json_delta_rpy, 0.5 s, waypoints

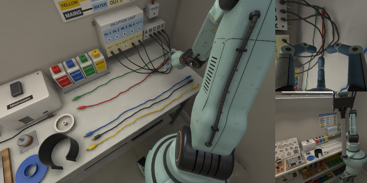R 406 -288 123, 65 -14 -75, -70 30 -65, 27, tips 0 -21 133, 19 11 132, -19 11 133. Base. Head -32 58. Camera 28 174 695, 45 -28 -85, -53 -85 0

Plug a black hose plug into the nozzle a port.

{"arm": {"position": {"x": -109.0, "y": -38.7, "z": -42.9}, "rotation": {"roll": -11.0, "pitch": 28.1, "yaw": -16.9}, "grip": 0.20, "thumb": {"thumb_x": 0.0, "thumb_y": 0.2, "thumb_z": -0.2}, "index": {"index_x": 0.0, "index_y": 0.0, "index_z": -0.1}, "middle": {"middle_x": 0.1, "middle_y": 0.0, "middle_z": 0.1}}, "base": {"forward": -0.1, "left": 0.0, "turn_left": 0.0}}
